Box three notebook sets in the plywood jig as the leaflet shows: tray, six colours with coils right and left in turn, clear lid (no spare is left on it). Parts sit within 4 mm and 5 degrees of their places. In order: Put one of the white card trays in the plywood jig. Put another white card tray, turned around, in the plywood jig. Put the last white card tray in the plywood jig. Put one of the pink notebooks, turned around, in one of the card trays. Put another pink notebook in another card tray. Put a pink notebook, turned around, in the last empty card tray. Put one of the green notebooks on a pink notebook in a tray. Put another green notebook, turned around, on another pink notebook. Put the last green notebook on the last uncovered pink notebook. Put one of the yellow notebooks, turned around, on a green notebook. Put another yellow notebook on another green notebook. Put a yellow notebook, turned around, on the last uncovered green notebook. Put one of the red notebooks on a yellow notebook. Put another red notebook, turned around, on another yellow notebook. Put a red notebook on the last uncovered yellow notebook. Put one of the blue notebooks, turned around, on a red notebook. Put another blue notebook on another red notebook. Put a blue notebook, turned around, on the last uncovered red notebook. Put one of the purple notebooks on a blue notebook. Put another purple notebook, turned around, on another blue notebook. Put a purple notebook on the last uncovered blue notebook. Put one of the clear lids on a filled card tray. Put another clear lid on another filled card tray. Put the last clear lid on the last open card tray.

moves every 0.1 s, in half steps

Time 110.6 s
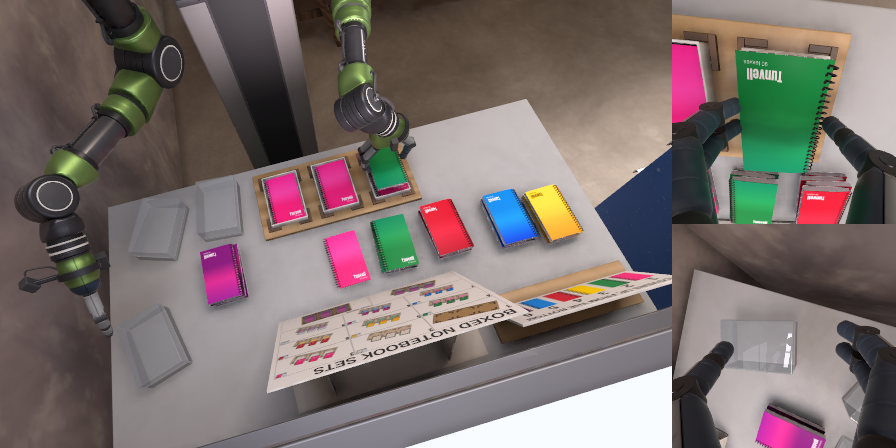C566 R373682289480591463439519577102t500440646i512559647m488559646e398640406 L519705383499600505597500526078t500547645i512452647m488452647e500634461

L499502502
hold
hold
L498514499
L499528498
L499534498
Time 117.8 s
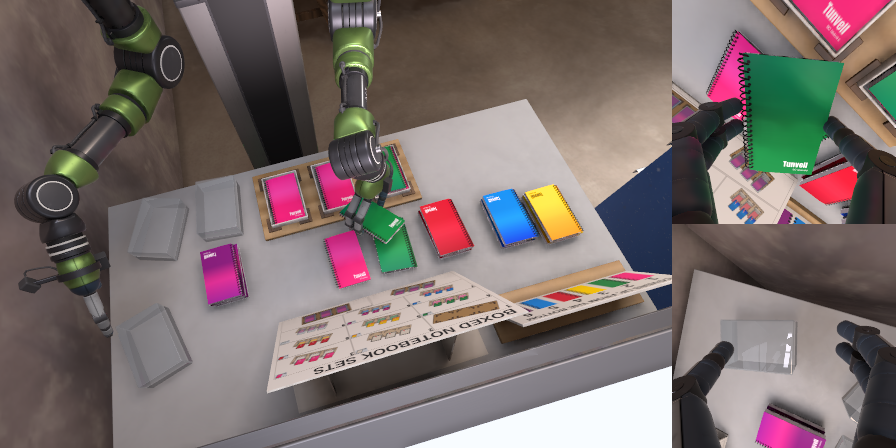C566 R373682289480591463439519577102t500440646i512559647m488559646e398640406 L506700344494596472556527578078t500547646i512452647m488452647e501640432

L420492547481402528500
L421494544492402529500
L422498540502400530500
L424502538512400529500
L423504536520400525500
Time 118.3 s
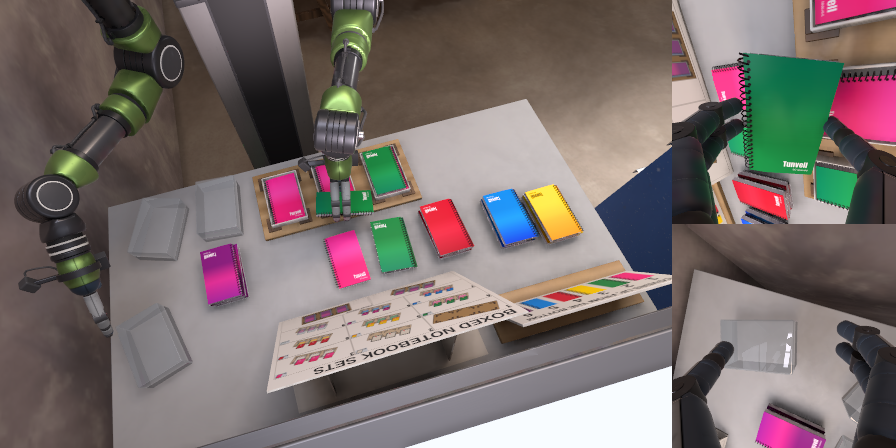C566 R373682289480591463439519577102t500440646i512559647m488559646e398640406 L490699352501593463488536592078t500547646i512452647m488452647e503639442

L420502533525402522500
L416500532527402520500
L413496527525400520500
L414494525522398519500
L417490520516398515500
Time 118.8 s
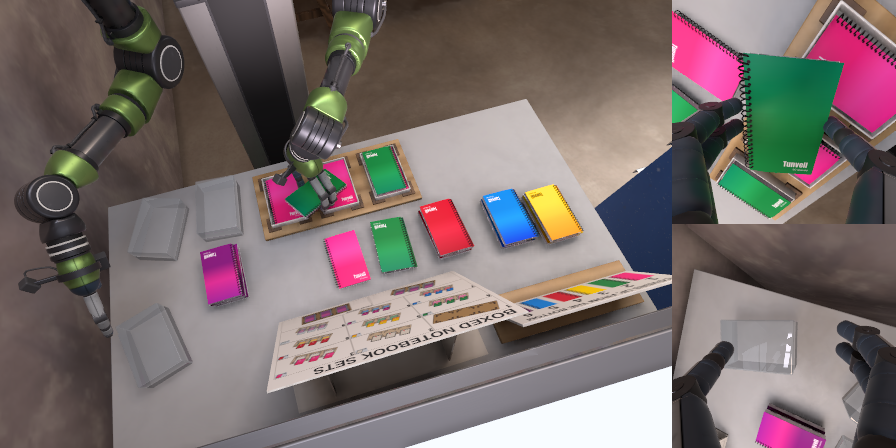C566 R373682288480591463439519577102t500440646i512559647m488559646e398640406 L474699358508598482426517565078t500547646i512452647m488452647e505640440

L422488517511396514500
L429488515507396512500
L433492514504398514500
L440504512501406517500
L448518508499420518500
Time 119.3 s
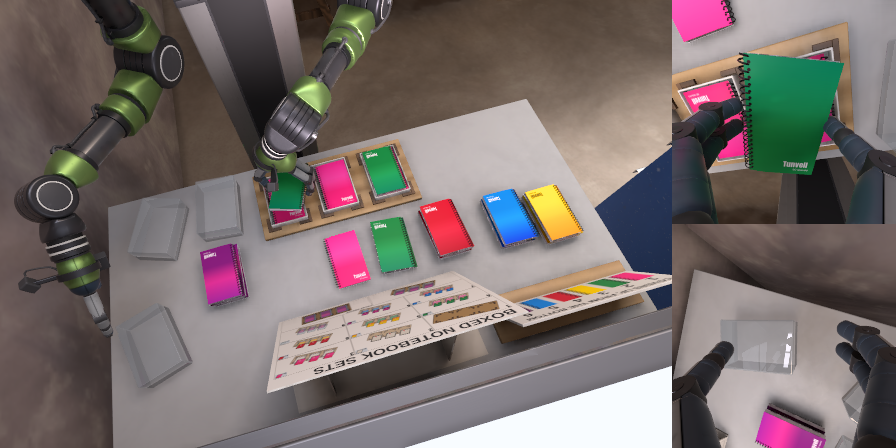C566 R373682289480591463439519577102t500440646i512559647m488559646e398640406 L460698362508600495400508502078t500547646i512452647m488452647e509639443

L463534504496442515500
L479546502497462510500
L489538501496480505500
L496522501
hold
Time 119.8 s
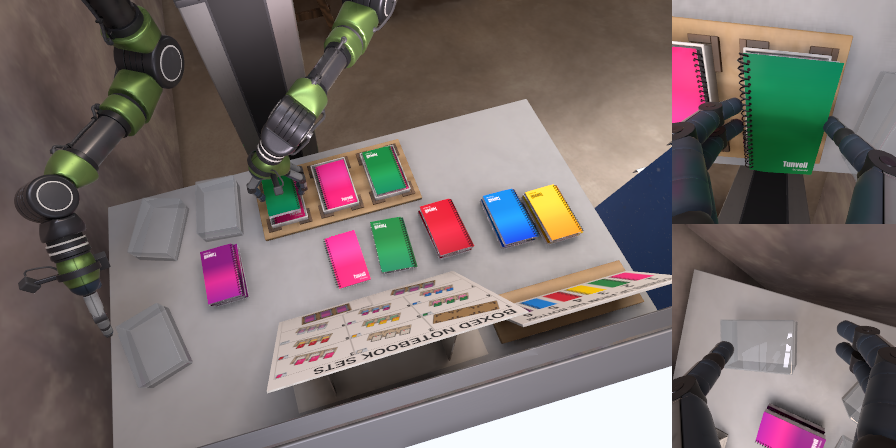C566 R373682289480591463439519577102t500440646i512559647m488559646e398640406 L455705362503600495403501474078t500547646i512452647m488452647e511638444

hold
hold
L501514502501500502500
L501528502503502503500
L501534502
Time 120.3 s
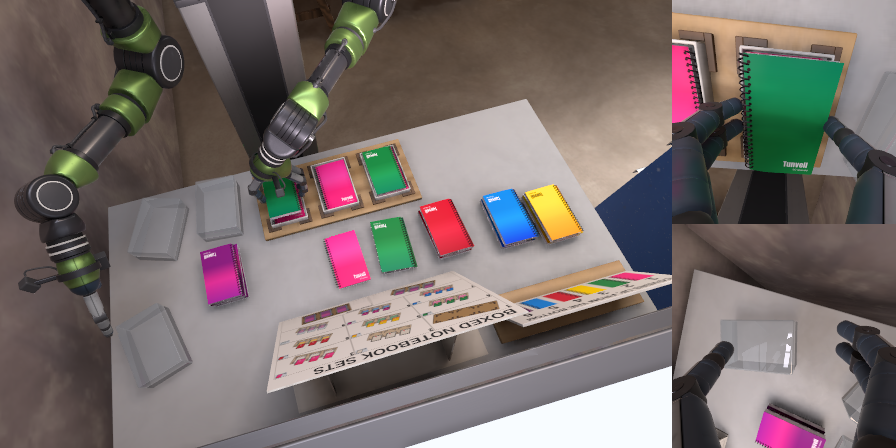C566 R373682289480591463439519577102t500440646i512559647m488559646e398640406 L455708362502600496403500474078t500547646i512452647m488452647e511638444

L500530500t500490499i500509500m500509499
L500520500502500501500t500497500i500503500m500503500
Lt500501500i500499500m500499500
Lt500502500i500498500m500498500
Lt500503500i500497500m500496500
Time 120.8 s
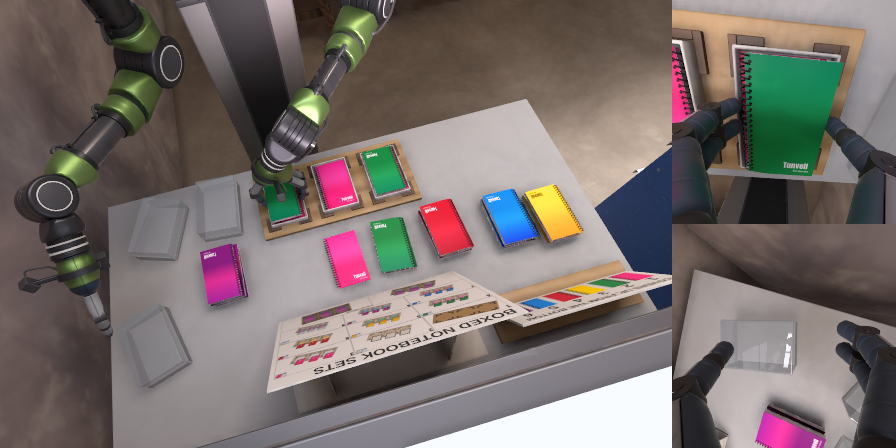C566 R373682289480591463439519577102t500440646i512559647m488559646e398640406 L455711362501600497403500475081t500549645i512451647m488451647e510639443

Lt500504500i500496500m500495500
Lt500506500i500496500m500493500
Lt500504500m500493500
Lm500495500
Lm500501500
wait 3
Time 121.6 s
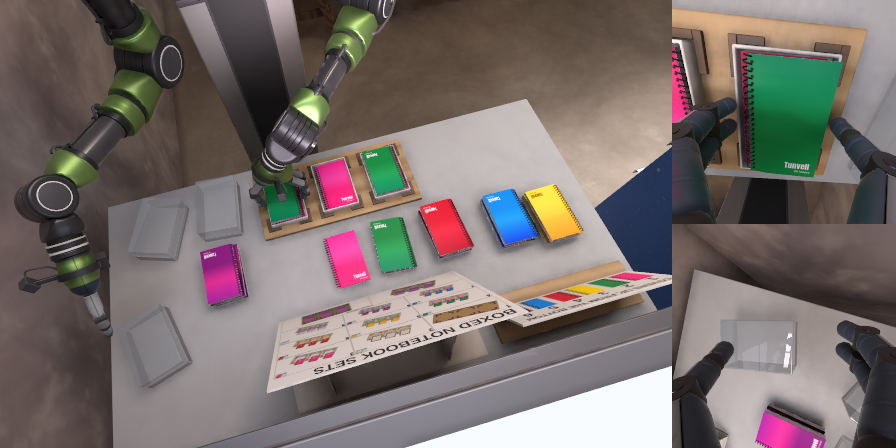C566 R373682289480591463439519577102t500440646i512559647m488559646e398640406 L455711362501600497403500474092t500555645i512447647m488446647e510639443

L501498502t500496500i500504500m500504500
Lt500495500i500505500m500505500
Lt500495500i500505500m500505500
Li500502500m500502500
Lt500494500i500504500m500505500
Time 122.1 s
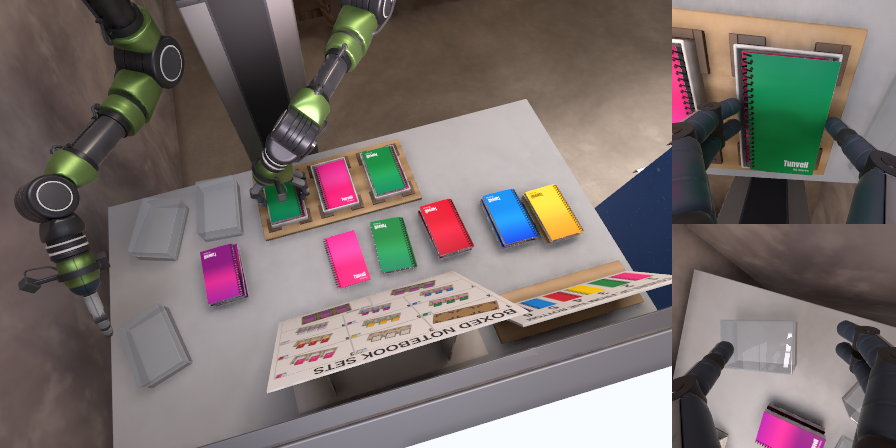C566 R373682289480591463439519577102t500440646i512559647m488559646e398640406 L455711362501600497403500475083t500550645i512451647m488450646e510638443

Lt500490500i500507500m500508500
Li500508500m500508500
Lt500496500i500504500m500504500
Lt500503500i500498500m500499500
Lt500507500i500495500m500495500
Lt500508500i500494500m500494500
Lm500494500
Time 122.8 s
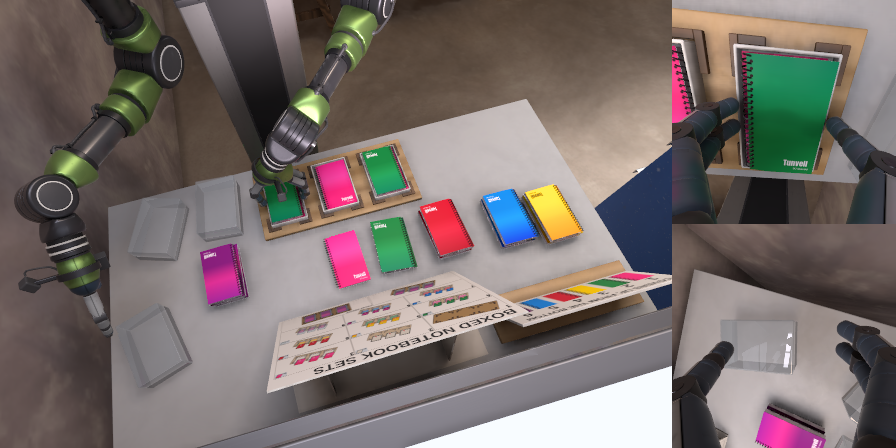C566 R373682289480591463439519577102t500440646i512559647m488559646e398640406 L455711362501600497403500475088t500553645i512448647m488448646e510639443

Lt500502500i500498500m500498500
hold
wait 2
L501476502
L502452501
L510432495
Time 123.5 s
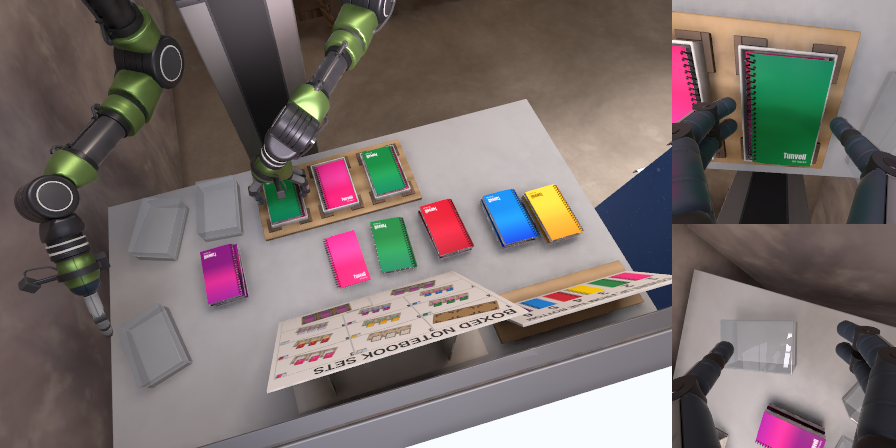C566 R373682288480591463439519577102t500440646i512559647m488559646e398640406 L455708362501600497403500475092t500555645i512446647m488446646e511638444

L520428487t500503500i500497500m500497500
L540442476502498499500
L561462463505498497500
L584482447m500499500
L601492438505500497500
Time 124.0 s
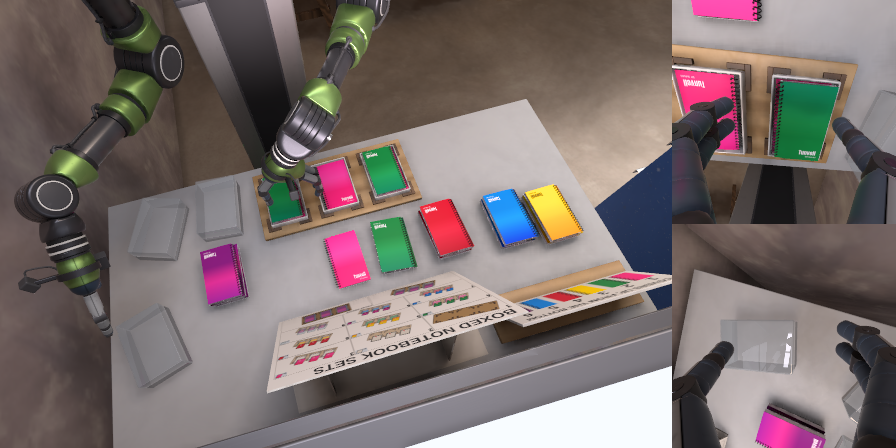C566 R373682289480591463439519577102t500440646i512559647m488559646e398640406 L466698355502600498404501474097t500558645i512444647m488443646e507639444

L613500433
L618502432503500497500
L621506433
L623508436502502499500
L625508436
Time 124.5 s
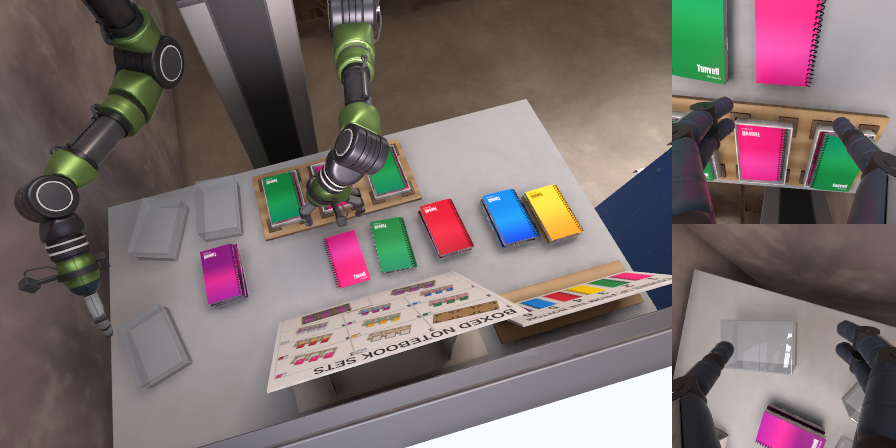C566 R373682288480591463439519577102t500440646i512559647m488559646e398640406 L490699342502600501403502474097t500558645i512444647m488443646e501640433

L626508439500504500500
L627508441500504500500
L627508443500506500500
L617510449499506502500
L605514455
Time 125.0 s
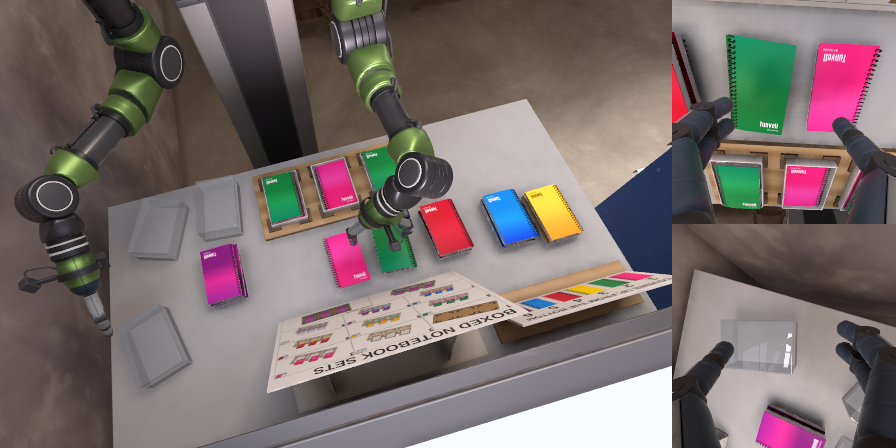C566 R373682288480591463439519577102t500440646i512559647m488559646e398640406 L515701330500600501403500478097t500558645i512444647m488443646e504640417

L580524467498504501500
L554530478
L530524490
hold
L504504499
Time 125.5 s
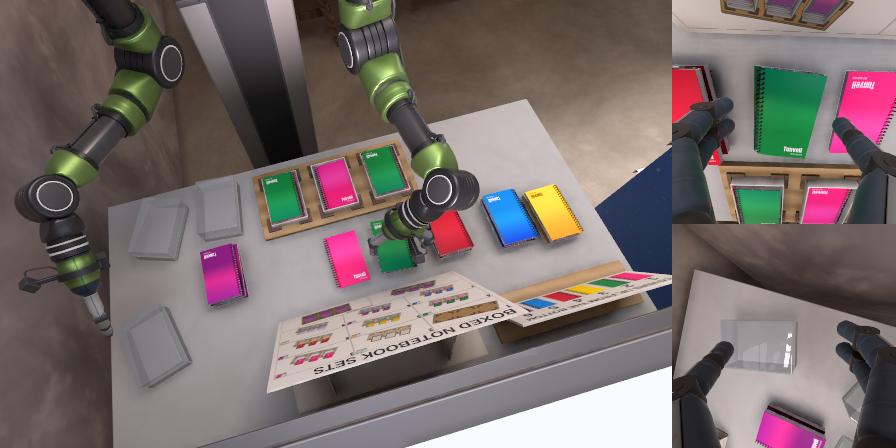C566 R373682289480591463439519577102t500440646i512559647m488559646e398640406 L524705326500600500402500479097t500558645i512444647m488443646e508639409

L499502502500500500500
L499500502
hold
L498506508
L492518519500504500500
L488534526500506500500
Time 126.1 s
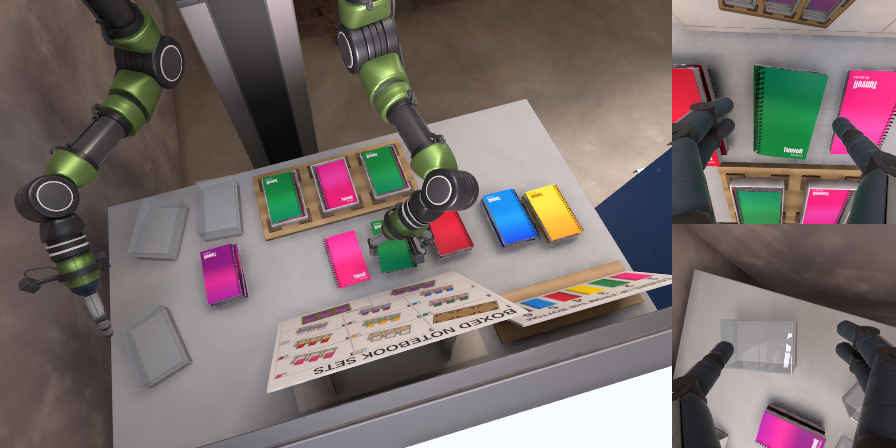C566 R373682288480591463439519577102t500440646i512559647m488559646e398640406 L523707327500600500402500479097t500558645i512444647m488443646e508639409

L488546526500506500500
L492548519
L497544512
L498532506
hold
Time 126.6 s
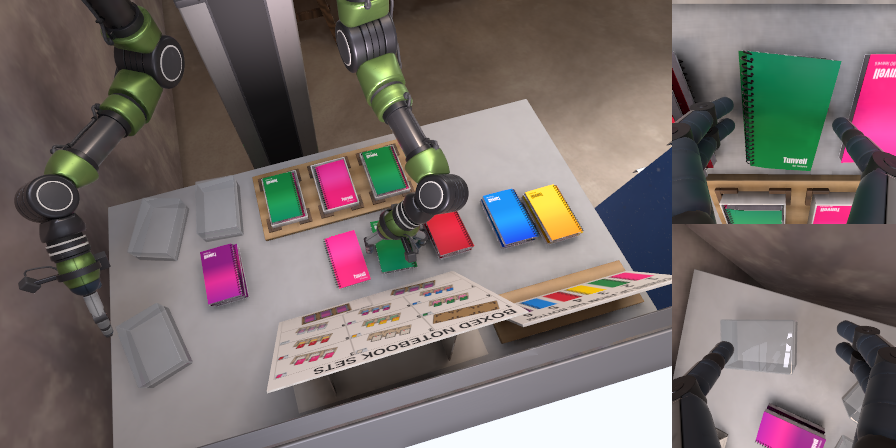C566 R373682289480591463439519577102t500440646i512559647m488559646e398640406 L522715330500600500402500482097t500558645i512444647m488443646e507639411

hold
hold
Lt500492500i500508500m500509500
Lt500488500i500512500m500512500
Lt500488500i500512500m500512500
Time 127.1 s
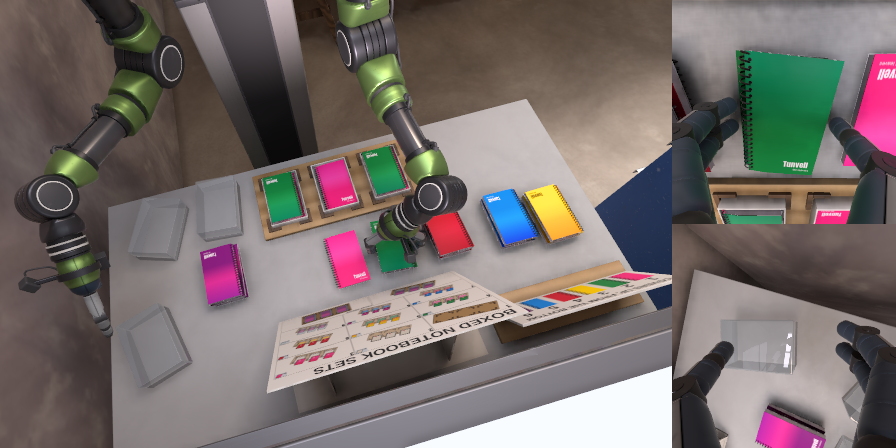C566 R373682289480591463439519577102t500440646i512559647m488559646e398640406 L522716330500600500402500482085t500552646i512450647m488450647e507639410

Lt500494500i500505500m500505500
Lt500497500i500501500m500502500
Lt500492500i500506500m500506500
Lt500487500i500510500m500510500
hold
Lt500485499i500512500m500513500
hold
Lt500486499
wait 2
L500476500
L499452502
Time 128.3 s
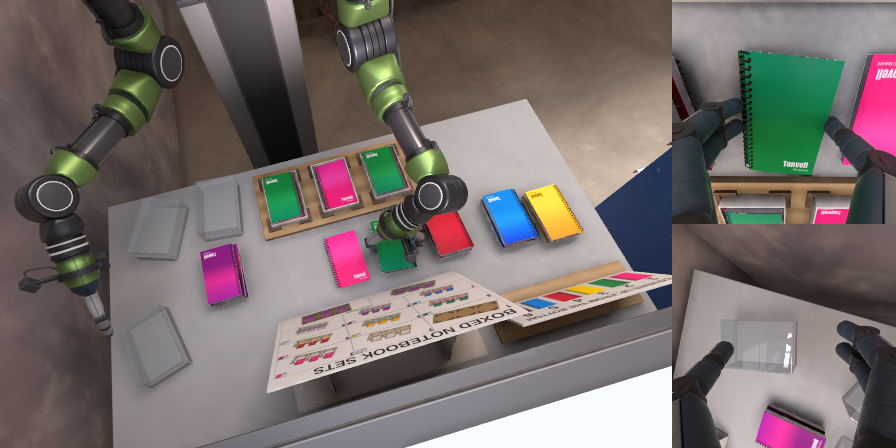C566 R373682288480591463439519577102t500440646i512559647m488559646e398640406 L522715330500600500402500482078t500547645i512453647m488452647e507639411

L494430507
L487422515
L472432531500498500500
L457448548498496499500
L438464569500494500500
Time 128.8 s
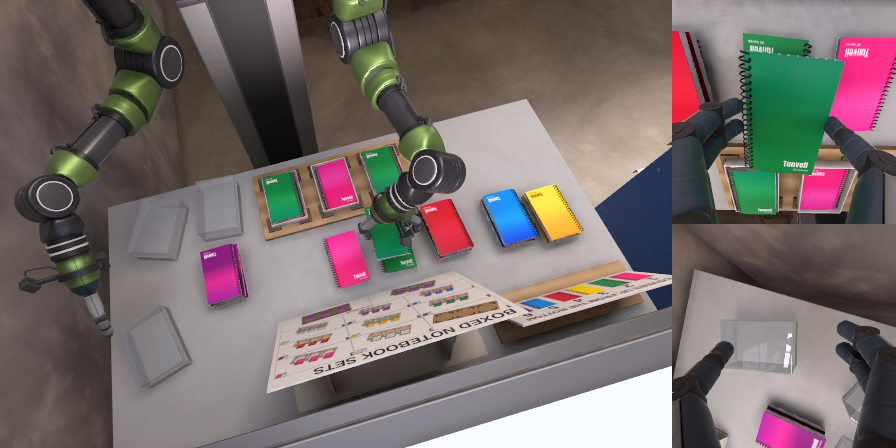C566 R373682288480591463439519577102t500440646i512559647m488559646e398640406 L517702335500600499402500481078t500547645i512453647m488452647e504640417

L425472585500494500500
L418478595500492500500
L415480600
L415484605498494499500
L417488605498494499500
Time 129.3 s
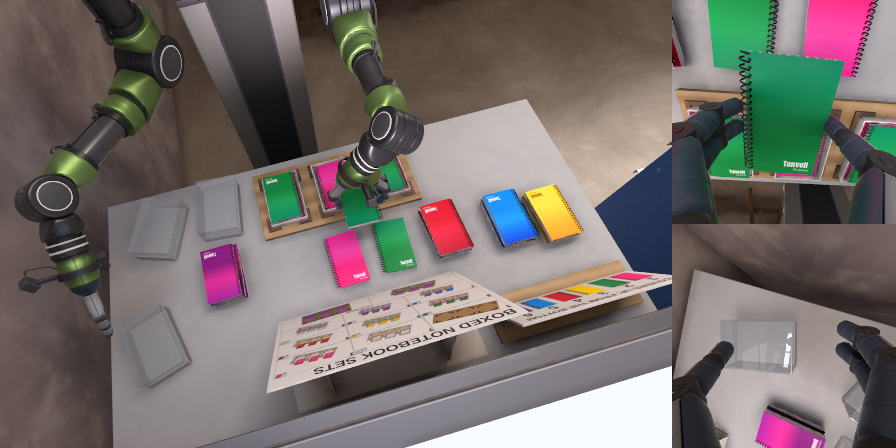C566 R373682289480591463439519577102t500440646i512559647m488559646e398640406 L500698354501600499403501476078t500547645i512453647m488453647e497640440

L423490600496494501500
L432494591494496500500
L447508576492498500500
L462524558492500500500
L476542539
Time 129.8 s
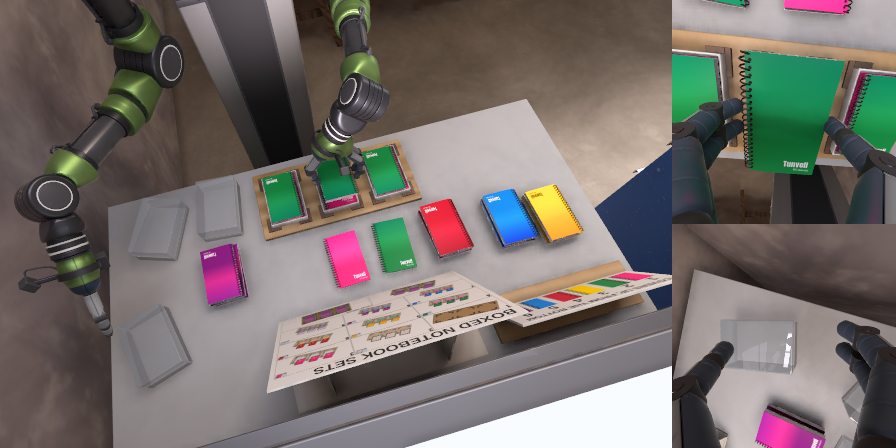C566 R373682289480591463439519577102t500440646i512559647m488559646e398640406 L488699369502600494403500474078t500547645i512453647m488453647e498634461

L488548521
L495538511
hold
hold
L499502502
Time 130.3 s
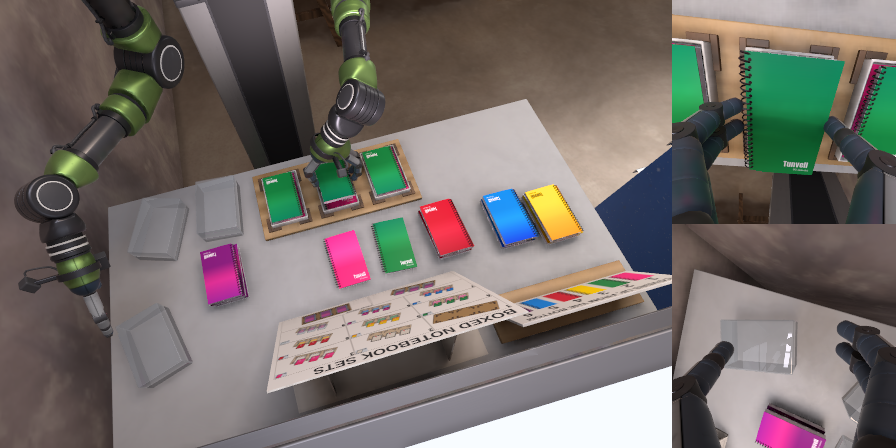C566 R373682289480591463439519577102t500440646i512559647m488559646e398640406 L487705371502600494403500474078t500547645i512453647m488453647e499633464

hold
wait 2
L500514500
L500528500500498500500
L500534500
L500530500t500489500i500509500m500510500
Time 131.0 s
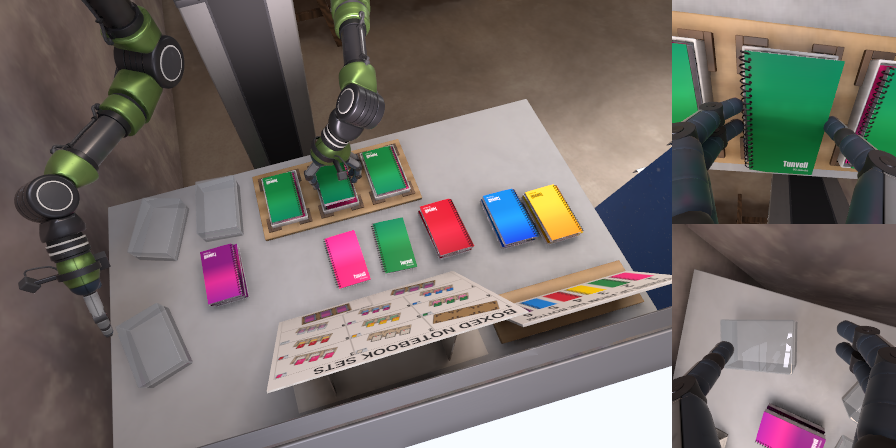C566 R373682289480591463439519577102t500440646i512559647m488559646e398640406 L487708371502600494404500474078t500547645i512453647m488453647e499633463

L499520502t500496500i500503500m500503500
Lt500501500i500499500m500499500
Lt500502500i500498500m500498500
Lt500503500i500497500m500497500
Lt500504500i500496500m500496500
